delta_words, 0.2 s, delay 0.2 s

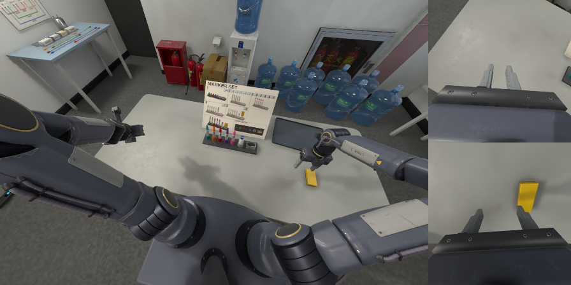R 454 665 299, -5 99 -11, 98 3 -18, 70. L -376 555 434, -13 79 60, 98 0 21, 25. Base. Head 14 56. Camera 760, 0 83 56, 100 0 0

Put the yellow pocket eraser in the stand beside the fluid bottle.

R right 69 down 21 near 12 tipnear 13 cw 1 tipleft 1 L right 0 B500500500 E499500
